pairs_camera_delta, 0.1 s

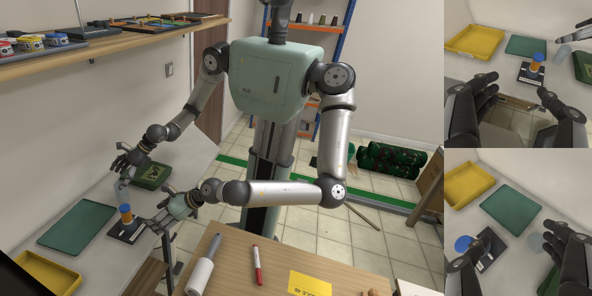R -414 116 995, -66 74 11, -45 -51 73, 92, tips 0 -58 145, 23 51 146, 0 51 146, -23 52 146. L -217 223 815, -82 42 40, 13 -54 83, 66, tips 0 42 145, 23 -41 146, 0 -41 146, -23 -41 146. Base. Camera 827, 6 -84 -54

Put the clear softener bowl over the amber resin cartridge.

R: position x=-13 y=-2 z=+33 rotation rx=-1.0 ry=+2.5 rz=+1.8 grip=-12 thumb thumb_x=+0 thumb_y=+8 thumb_z=-1 index index_x=+0 index_y=-6 index_z=+0 middle middle_x=+0 middle_y=-6 middle_z=+0 ring ring_x=+0 ring_y=-5 ring_z=+0 | L: position x=+0 y=+0 z=+0 grip=+1 thumb thumb_x=+0 thumb_y=+0 thumb_z=+0 index index_x=+0 index_y=+0 index_z=+0 middle middle_x=+0 middle_y=+0 middle_z=+0 ring ring_x=+0 ring_y=+0 ring_z=+0 | base forward=+0 left=+0 turn_left=+0.0
